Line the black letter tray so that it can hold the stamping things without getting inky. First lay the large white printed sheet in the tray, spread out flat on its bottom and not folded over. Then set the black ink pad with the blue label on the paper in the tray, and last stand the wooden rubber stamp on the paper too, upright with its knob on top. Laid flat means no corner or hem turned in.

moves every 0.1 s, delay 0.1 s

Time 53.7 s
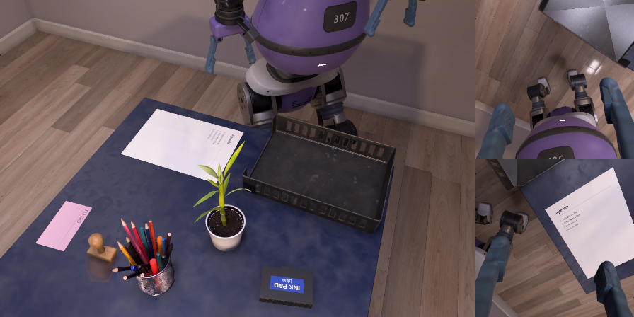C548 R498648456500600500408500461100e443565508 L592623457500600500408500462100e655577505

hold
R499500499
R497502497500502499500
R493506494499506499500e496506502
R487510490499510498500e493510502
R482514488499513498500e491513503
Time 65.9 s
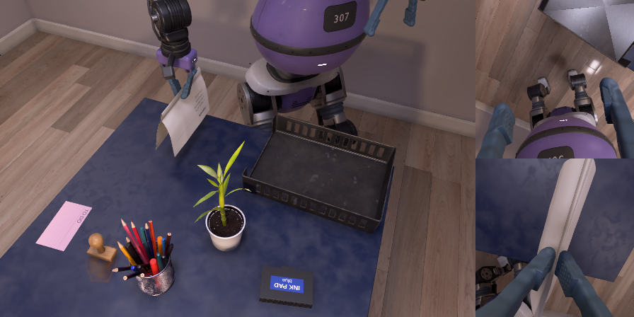C548 R470658443500600499407500537002e431591513 L592622457500600500408500462100e655577505

R545484485
R549491484501501500500
R551497483
R552500483
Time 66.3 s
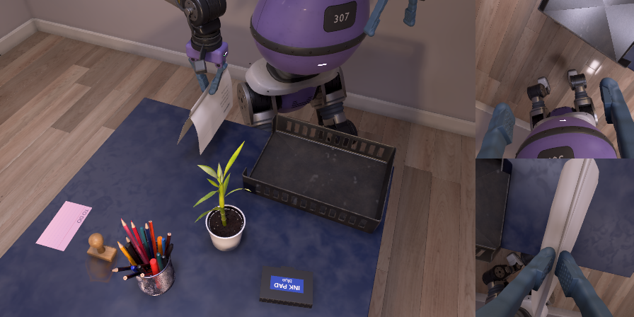C548 R491653436500600500407499537002e436605494 L592623457500600500408500462100e655577505

R552500483
R552500483
R552501484499501499500
R552501484e540514462
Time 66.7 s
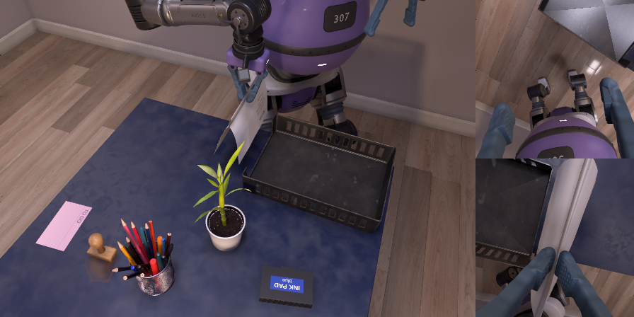C548 R514653428500600500407500538002e451621473 L592623456500600500408500462100e655577505

R552500483500501500500e539501465
R551500483e540495468
R550501483e540493472
R549503484e540494476
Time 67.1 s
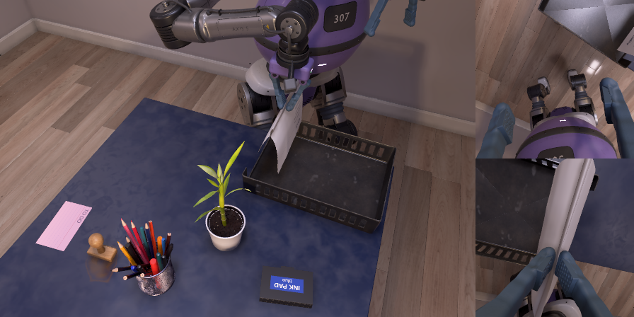C548 R537653421499600501408499539002e470620458 L592623457500600500408500462100e655577505

R546507485
R540513487
R530522490
R520530494
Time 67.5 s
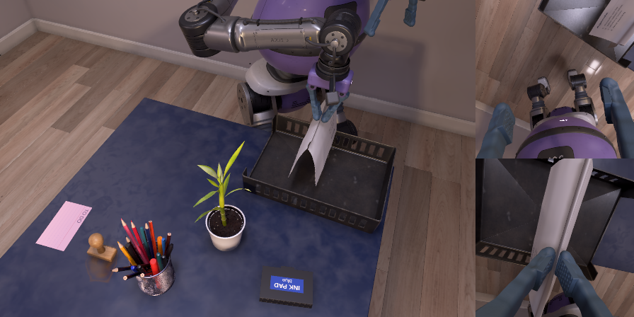C548 R554659415499600501408499539002e485621451 L592623457500600500408500462100e655577505

R510536497
R503539498
R500538499
R500535500
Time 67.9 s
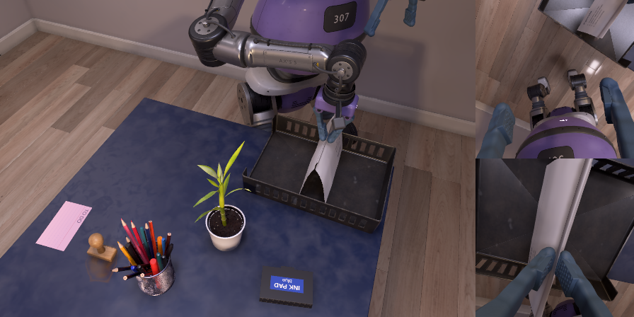C548 R557675414500600501408499539002e487628452 L592623457500600500408500462100e655577505

R500533500
R500532500
R499531500
R499531500
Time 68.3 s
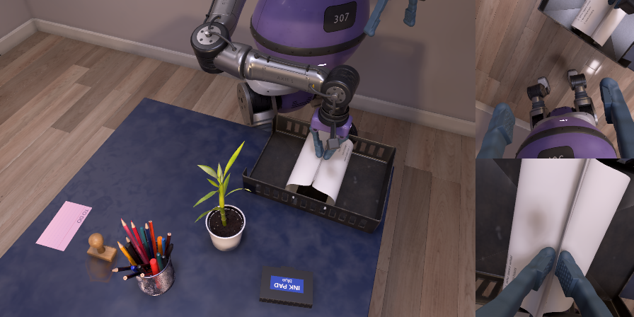C548 R557689414500600501408500539002e488634454 L592623457500600500408500462100e655577505

R500530500
R500527500
R500522500
R500518501
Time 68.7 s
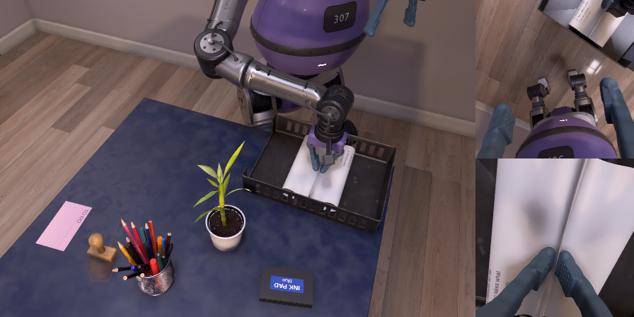C548 R557701414500600501408500539002e489639455 L592623457500600500408500462100e655577505

R500511500
R499506500
R500503500
R500501500
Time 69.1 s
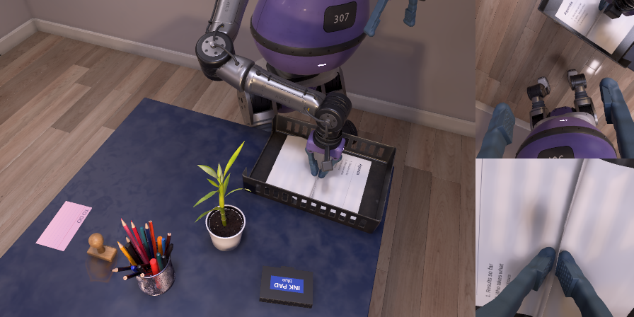C548 R557705414500600500408500539002e489640456 L592623457500600500408500462100e655577505

hold
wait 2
R500501500
R500503500
R500504500
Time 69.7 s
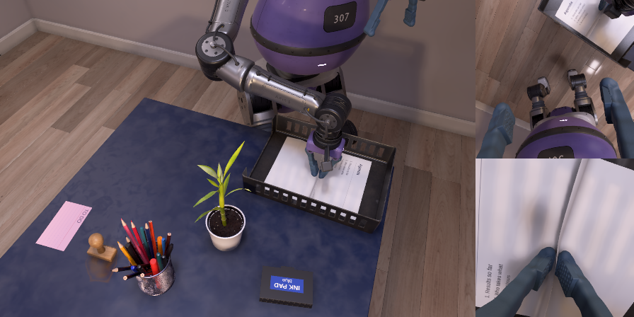C548 R557705414500600500408500539002e489641456 L592623457500600500408500462100e655577505

R500504500500500500515
hold
R500503500500500500532
R500502500
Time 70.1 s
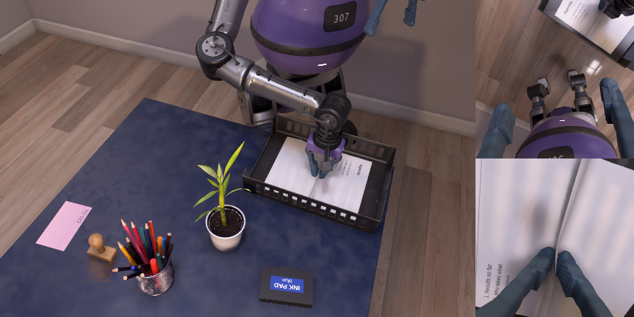C548 R557704414501600500408501539018e489640456 L592622457500600500408500462100e655577505

R498503501500500501532
hold
hold
hold
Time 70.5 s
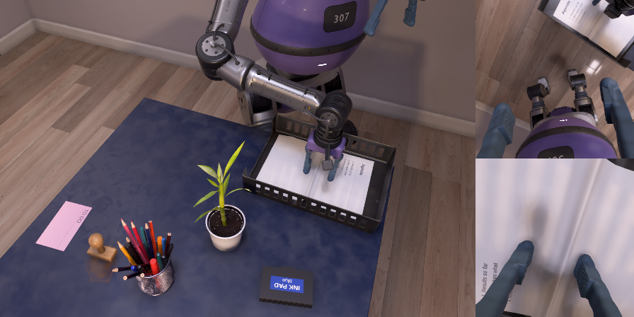C548 R557704414500600499408500539050e489640456 L592622457500600500408500462100e655577505

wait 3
R499500500 L505500502
R499495500 L510500504
R500485500 L514500505
R500474500 L516500507
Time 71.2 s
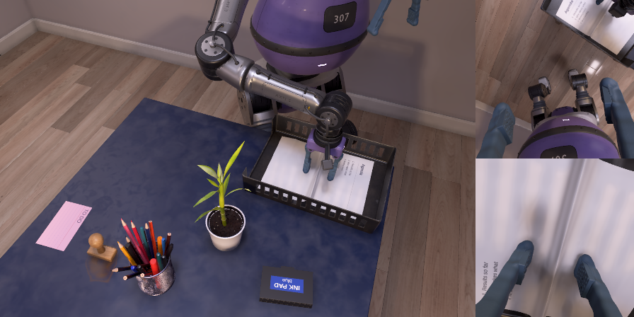C548 R557701414500600500408500539050e489639456 L596623458500600500408500462100e659577506

R499467496499500500500 L515500507
R497464489498499500516 L512500505
R493466481495498501500 L507500503
R490468473493497502500
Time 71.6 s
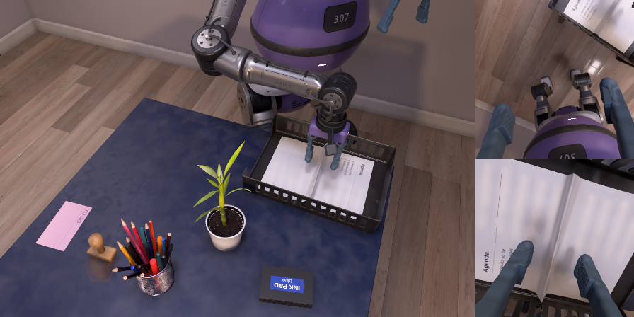C548 R555686409499600495407501537056e487633454 L601622460500600500408500462100e664578508

R487473464490495502500
R485477457488495503500e500483495
R484480455488495503500e500484496
R484479454487494503500
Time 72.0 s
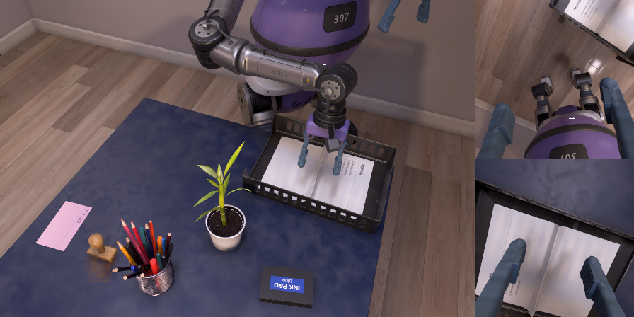C548 R549675391496598479405503530066e487626452 L601622460500600500408500462100e664577508

R484480453487494503500
R485479453487494503500
R485479454486494503500
R484479454486494502500
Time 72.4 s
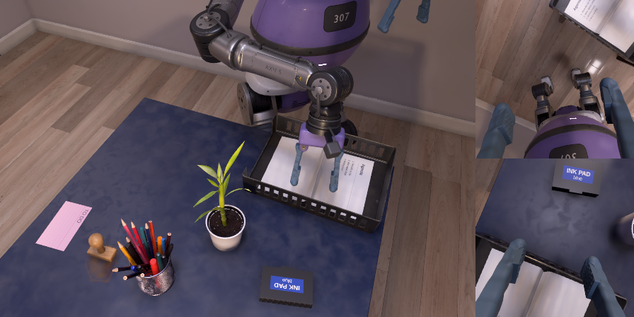C548 R541666371495592460402503521066e489622450 L601623460500600500408500462100e664577508

R484479454486494502500
R484479453486494503500
R485479454486495503500
R486480455487495502500
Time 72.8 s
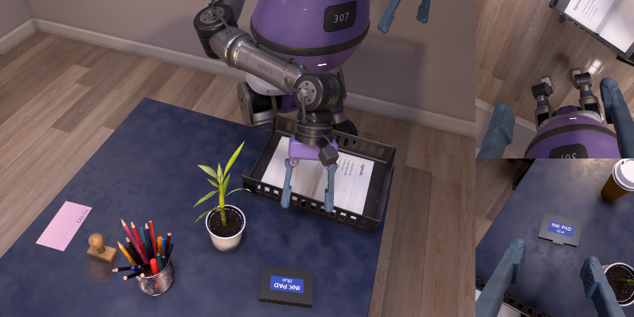C548 R534656350495582443401502511066e493619449 L601622460500600500408500462100e664577508

R487482460488495502500
R489485467489495502500
R492489475492497502500
R495492483495498501500
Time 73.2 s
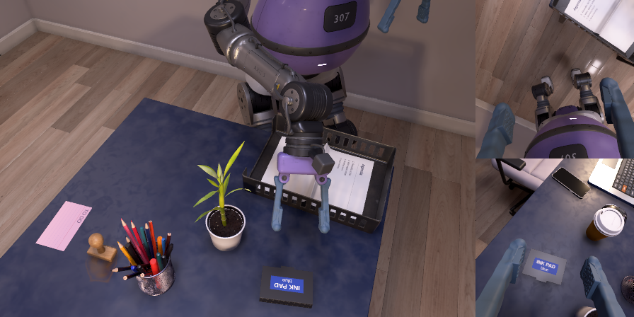C548 R528650335497573431400500505066e499616447 L601622460500600500408500462100e664577508

R499497492497499500500
hold
R500500500
R500500500
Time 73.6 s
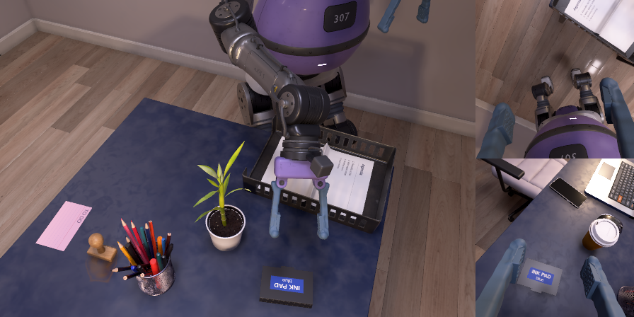C548 R528648333497571429400500504066e500615447 L601622460500600500408500462100e664577508

L500501500
R500503500e499500500 L500503500e500502501
R500509500e499505500 L500508500e500507501
R500514500e499513500 L500513500e500514500
R500519500e500519500 L501518500e500519500
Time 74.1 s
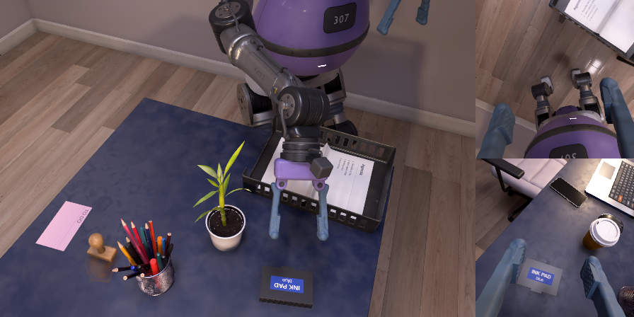C548 R528651333497571429400500504066e500618447 L601625460500600500408500462100e664581508

R500523500e500522500 L500523500e501522500
R500527500e500523500 L500527500e501523499
R500524500e500522500 L500525500e501522499
R500519500e500519500 L500519500e500519500
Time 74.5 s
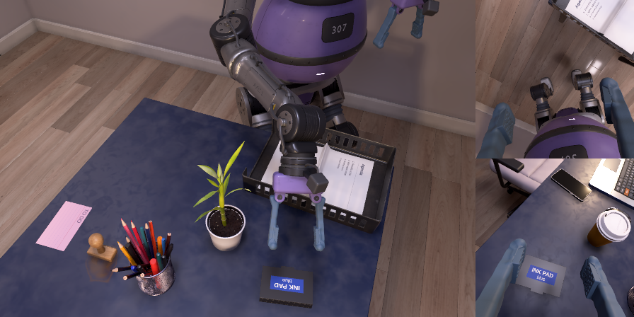C548 R528662333497571430400500504066e500628447 L601636460500600500408500462100e665591508

R500517500e500518500 L500517500e500519500
R500517500e500519500 L500518500e500519500
R500520500e500519500 L500520500e500519500
R500520500e500519500 L500519500e500518500
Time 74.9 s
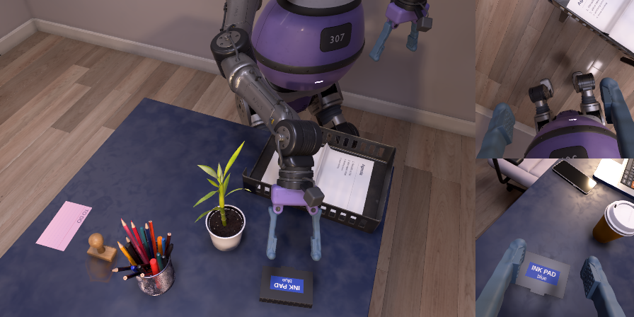C548 R528670333497571429400500504066e500636447 L601644460500600500408500462100e665599508

R500517500e500518500 L500518500e500518500
R500517500e500518500 L500517500e500518500
R500518500e500518500 L500518500e500519500
R500518500e500518500 L500518500e500518500
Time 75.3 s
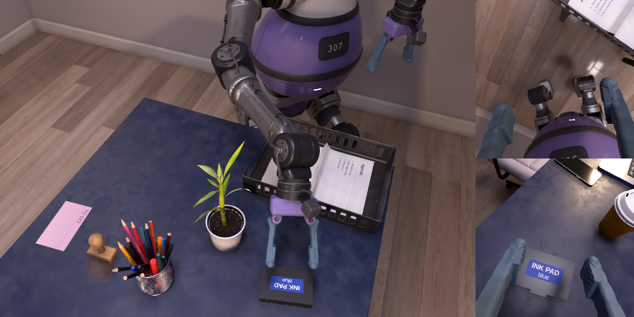C548 R528678333497571429400500504066e500644447 L601652460500600500408500462100e665607508

R500518500e500518500 L500518500e500518500
R500518500e500518500 L500518500e500518500
R500519500e500518500 L500519500e500518500
R500517500e500517500 L500517500e500517500
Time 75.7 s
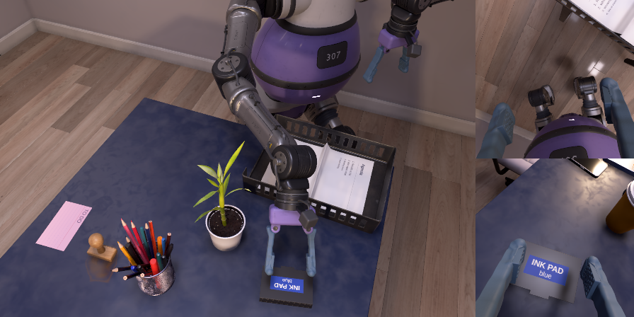C548 R528687333497571429400500504066e500652447 L601661460500600500408500462100e665615508

R500516500e500517500 L500516500e500517500
R500517500e500517500 L500517500e500517500
R500515500e500516500 L500515500e499516501
R500510500e500514500 L500510500e499514501
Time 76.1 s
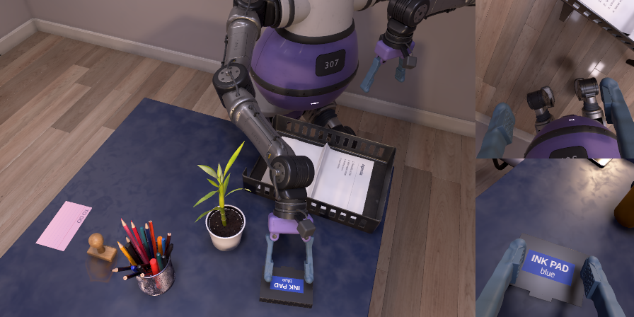C548 R528694333497571429400500504066e500660447 L601668460500600500408500462100e665623508

R500504500 L500504500
hold
hold
hold
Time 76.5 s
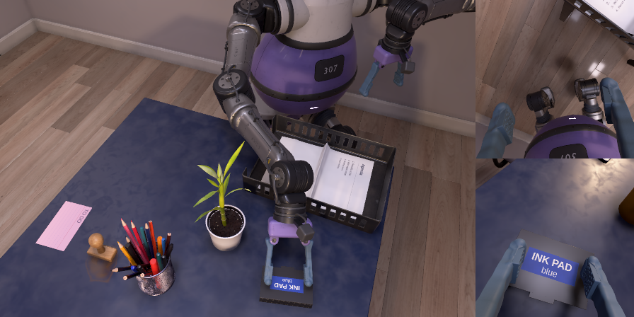C548 R528695333497571429400500504066e500662447 L601670460500600500408500462100e664625508

hold
hold
R500504498
R500509497
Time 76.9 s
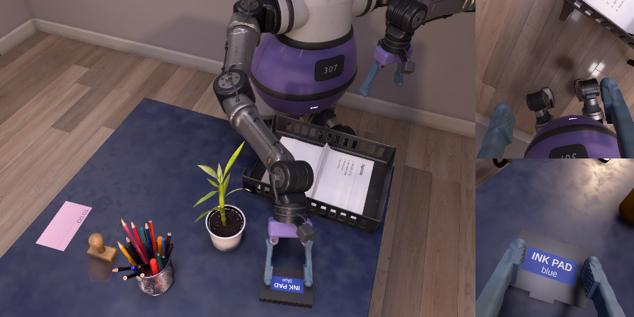C548 R528696333497571429400500504066e501662447 L601670460500600500408500462100e664625508

R501510497
R500509498
R500509499
hold
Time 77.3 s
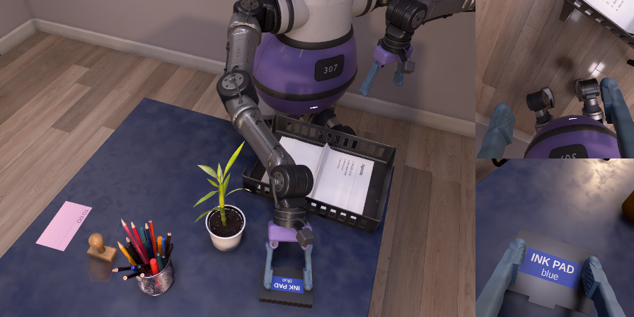C548 R528698332497570429400500504067e503663447 L601670461500600500408500462100e664625508

R500508502502501500500
R501509505504503500500
R502509509505506500500
R502510511506507500500
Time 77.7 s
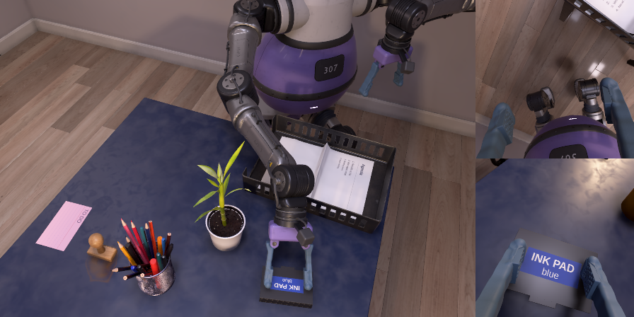C548 R528698333495572431400500507066e503662447 L601670461500600500408500462100e664625508

R502510513508507499500
R502511515509509499500
R503511517509510498500
R503511518510511498500
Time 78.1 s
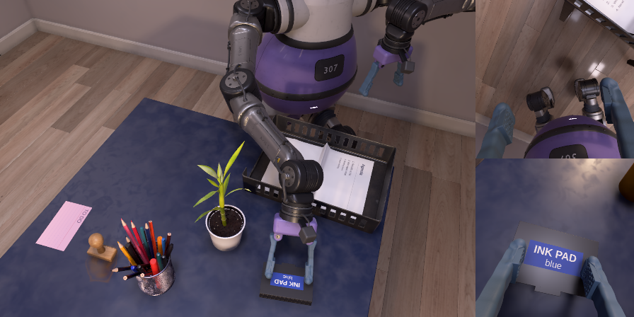C548 R529698339488578439402500519066e505661446 L601670461500600500408500462100e664625508

R502511520511513497500
R503510522512514496500
R503509523512514496500
R503509524511515496500
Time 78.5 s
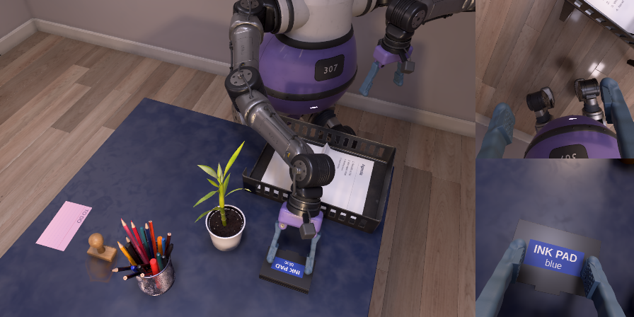C548 R531699347482586453407500537066e510658446 L601670461500600500408500462100e664625508

R503507523508515496500
R503506523505514498500
R503506521503513499500
R502505520502512498500
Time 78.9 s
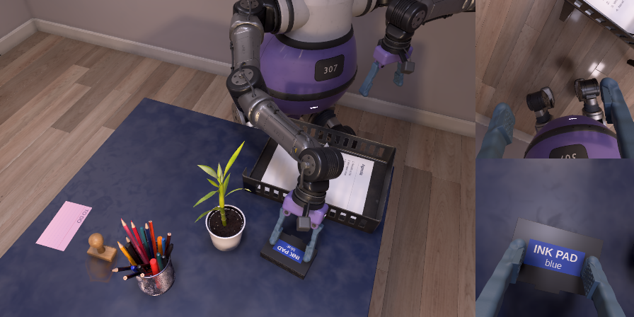C548 R532699357477591465417500556066e507659446 L601670460500600500408500462100e664625508

R502505518502511498500
R502505515502510499500
R502505513502509499500
R501505512502508499500
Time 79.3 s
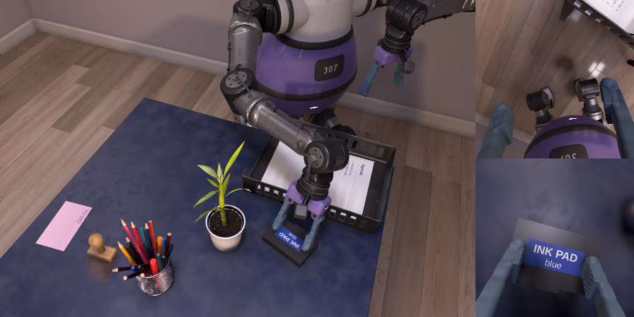C548 R533699363473592471426500568066e505661446 L601670460500600500408500462100e664625508

R501505511502507499500
R501505509501505499500
R500505506501503499500
hold
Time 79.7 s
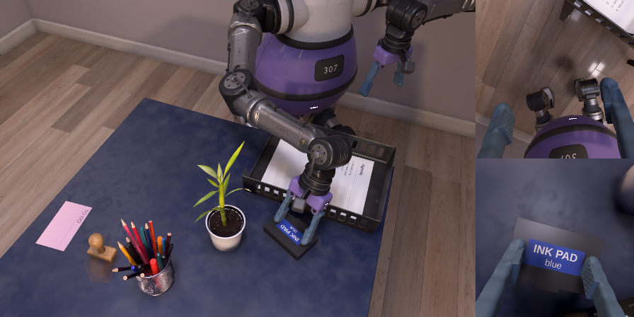C548 R534699367472592474432500574066e504662446 L601670460500600500408500462100e664625508

hold
R500499500500500500500
R500497501500498500532
R501493500500495500500
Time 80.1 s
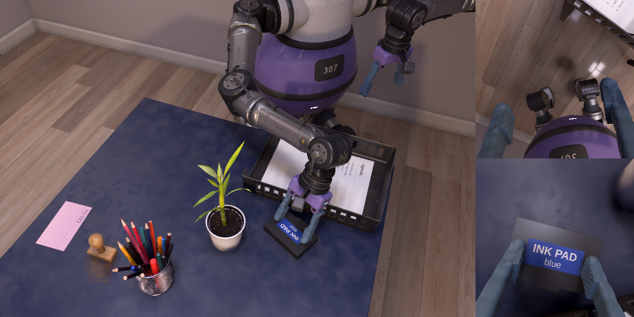C548 R534699368472593474432500573066e503662447 L601670460500600500408500462100e664625508

R501491498501492500500
R501493497501487500500
R501496497501484500500
R502498496502482500500
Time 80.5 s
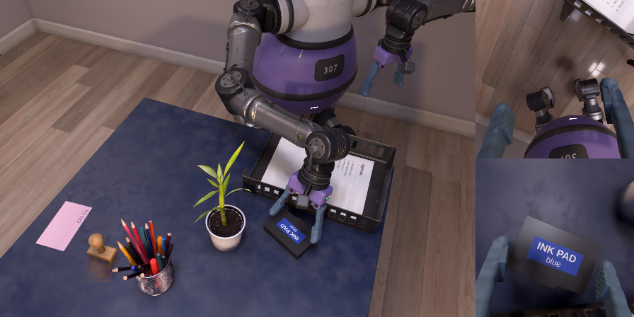C548 R534695367477593471420499560098e501661447 L601670460500600500408500462100e664625508

R503499496502481500500
R502499496501481500500
R502499497501481500500
R502499497501481500500
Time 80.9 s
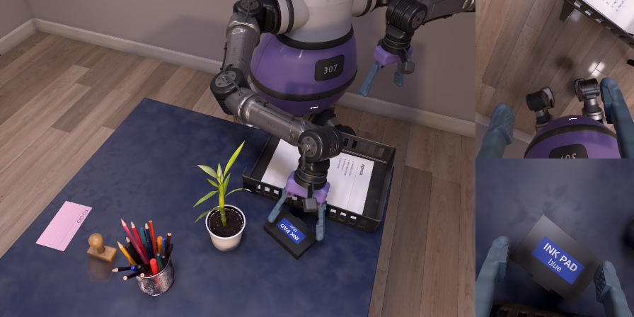C548 R535695365486594468406498533098e498661447 L601670460500600500408500462100e664625508

R502499496501482499500
R502499496502482499500
R502499497502481500500
R502498497501481500500
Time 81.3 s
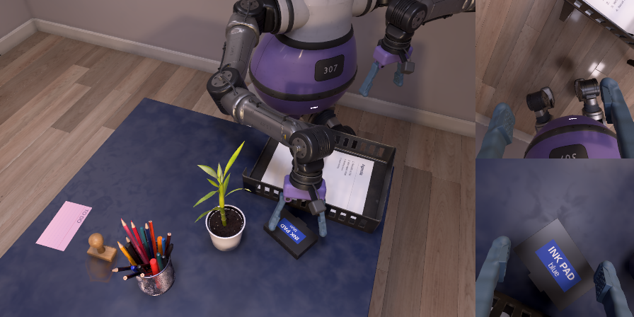C548 R536694364496595468400498505098e497661447 L601670460500600500408500462100e664625508

R502498497501481500500
R502499497501482500500
R503499497501482500500e500493499
R502499497502481500500
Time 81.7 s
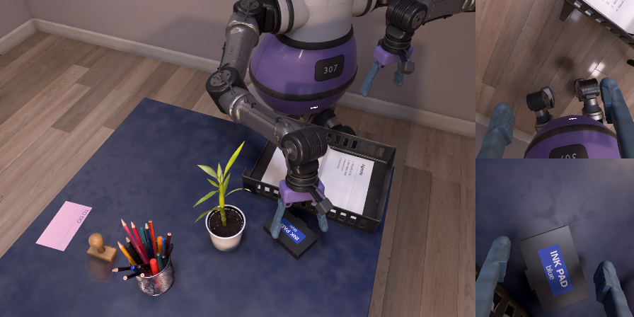C548 R537694362505595469403498476098e496659447 L601670460500600500408500462100e664625508

R501499497502481500500
R503499497501481500500
R502499497501482500500
R502499497501483500500
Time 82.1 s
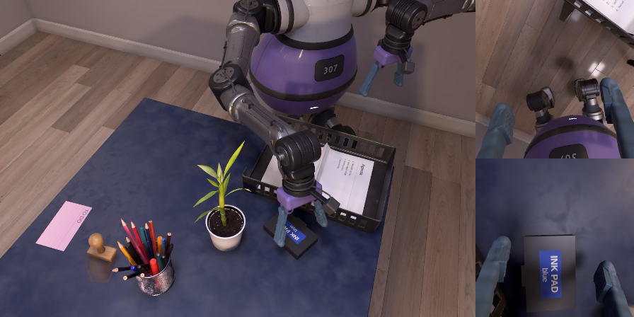C548 R538693361513596475414499449098e499657447 L601670460500600500408500462100e664625508

R502499498501485500500
R501499499501489500500
R501499499501492500500
hold
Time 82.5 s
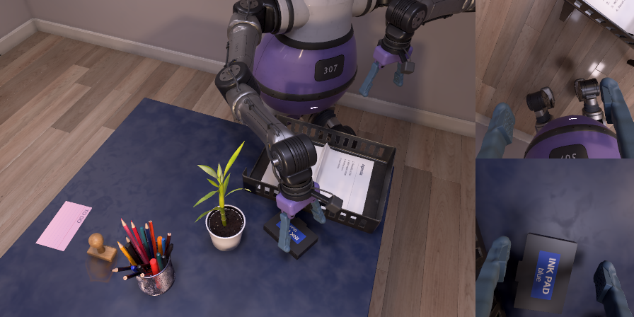C548 R539693360518596479425500434098e504655446 L601670460500600500408500462100e664625508

hold
hold
R501506500
R502512500
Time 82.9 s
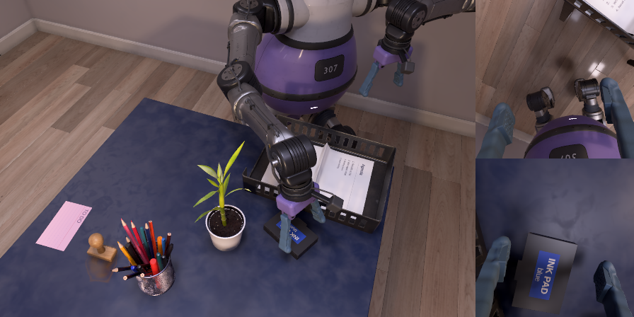C548 R539694360518596479425500434098e504656446 L601670460500600500408500462100e664625508

R502517499
R503520499
R503519499
R502516498
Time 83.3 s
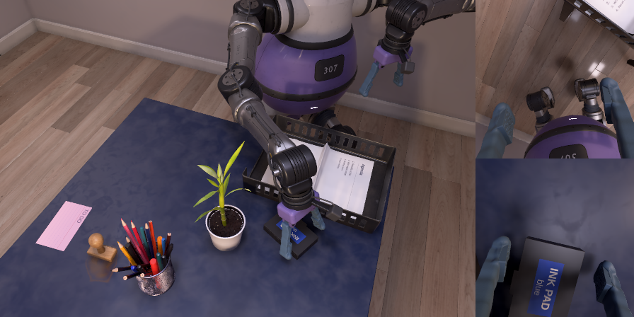C548 R540702360518596479425500434098e504659446 L601670460500600500408500462100e664625508

R501510498
R501506499
hold
hold
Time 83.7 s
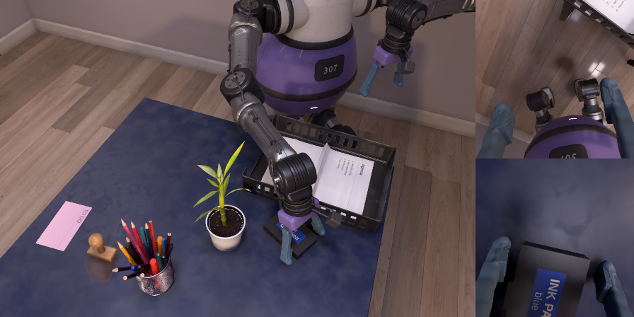C548 R540705359518596479425500434098e506661446 L601670460500600500408500462100e664625508

R500500500500501500460
hold
hold
hold
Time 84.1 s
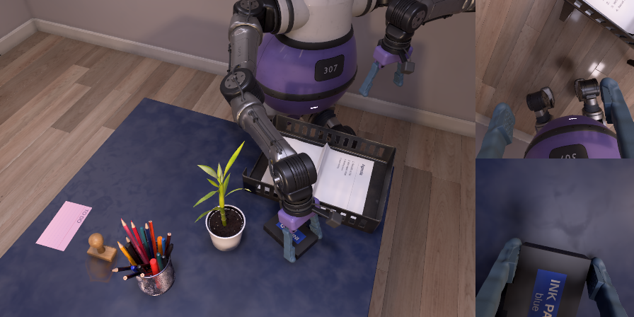C548 R540705359518596479424500435072e506661446 L601670460500600500408500462100e664625508

R499500500
R499496501
R499491501
R499483501
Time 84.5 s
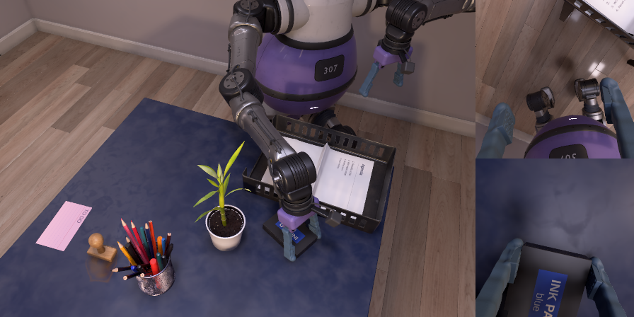C548 R540703359518596479424500435071e505660446 L601670460500600500408500462100e664625508

R498479502
R498481503
R499486502
R500493501
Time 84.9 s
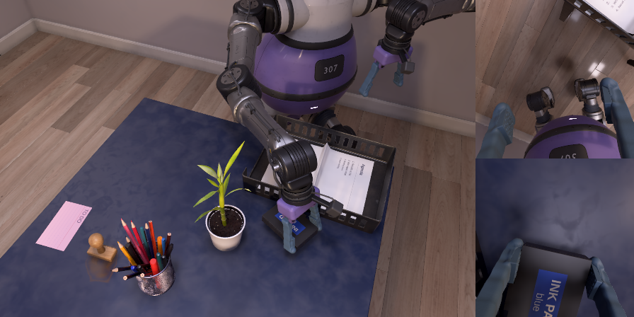C548 R539695360518596479424500435071e503657446 L601670460500600500408500462100e664625508

hold
hold
hold
R500493501
R499485502
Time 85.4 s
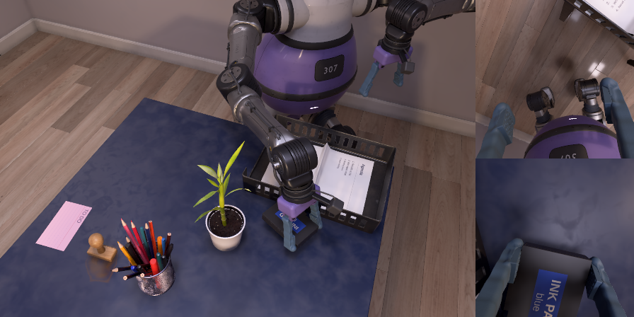C548 R539694360518596479424500435071e503656446 L601670460500600500408500462100e664625508

R500475506500503500500
R501468510500507500500
R502460515500510500500e488486501
R505455519500513500500e489484502
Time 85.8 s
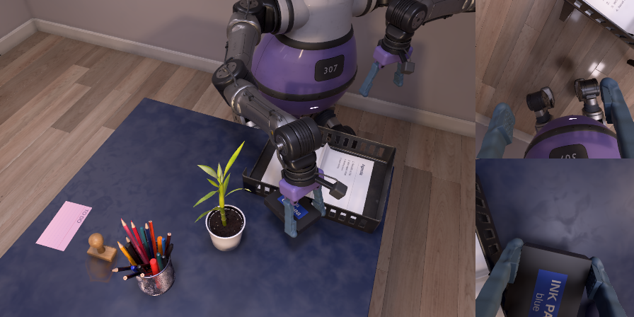C548 R540680365516596477418500442071e499652447 L601670460500600500408500462100e664625508

R506457522501516500500e492486503
R508462524501517500500e495487502
R508471524501518500500e495489502
R508479525501518500500e496493501
